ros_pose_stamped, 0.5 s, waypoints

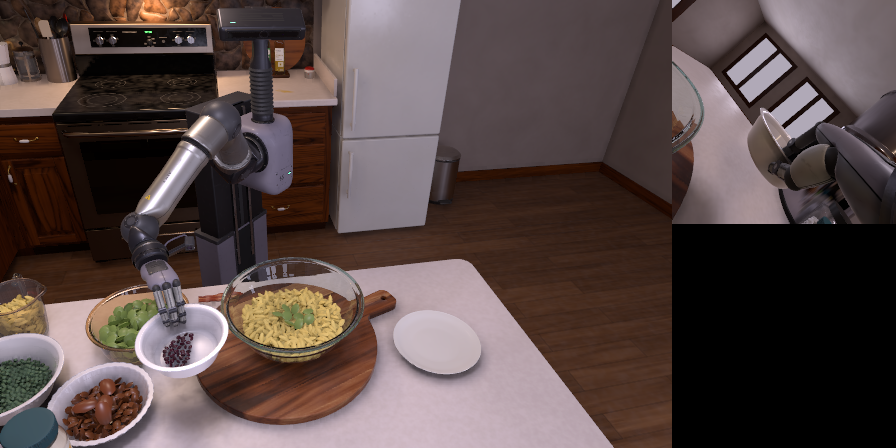R 376 -650 204, 48 -23 -85, 74 -40 53, 0, tips 14 34 103, 18 43 106, 3 42 105, -10 46 101. Camera 946 -1073 827, -43 73 -53, 85 53 4
pose: {position: {x: 0.3765, y: -0.6499, z: 0.2038}, orientation: {x: 0.823, y: 0.495, z: 0.154, w: 0.231}}
gripper: {position: 0.0000}
thumb: {thumb_x: 0.0136, thumb_y: 0.0336, thumb_z: 0.1032}
index: {index_x: 0.0178, index_y: 0.0426, index_z: 0.1057}
middle: {middle_x: 0.0034, middle_y: 0.0419, middle_z: 0.1054}
ring: {ring_x: -0.0101, ring_y: 0.0460, ring_z: 0.1007}

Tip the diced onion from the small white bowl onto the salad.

pose: {position: {x: 0.3951, y: -0.5179, z: 0.2238}, orientation: {x: 0.832, y: 0.482, z: 0.241, w: 0.133}}
thumb: {thumb_x: 0.0176, thumb_y: 0.0676, thumb_z: 0.0812}
index: {index_x: 0.0148, index_y: 0.0156, index_z: 0.0897}
middle: {middle_x: 0.0045, middle_y: 0.0287, middle_z: 0.0975}
ring: {ring_x: -0.0095, ring_y: 0.0444, ring_z: 0.0997}
